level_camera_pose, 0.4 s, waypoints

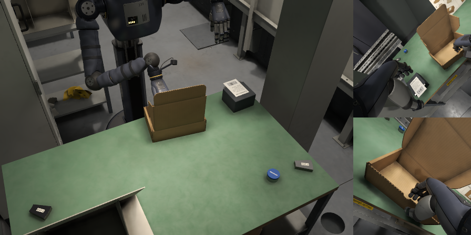R -57 1091 1146, 1 100 -4, 40 -4 -92, 26, tips 15 26 125, 21 67 126, 4 67 125, -12 68 121, -27 70 109. L 170 824 1333, 0 100 0, -19 0 98, 79, tips 15 0 124, 21 -93 125, 4 -94 125, -13 -94 121, -28 -95 107. Base. Camera 1150, 0 71 70, 100 0 0
R486773537501600496540496408026t500500500i500500500m500500500r500500500l500500500 L542706583500600500481500598079t500500500i500500500m500500500r500500500l500500500 B500500500

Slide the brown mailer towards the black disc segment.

R486773537501600496540496408010t500509500i500490500m500491500r500493500l500491500
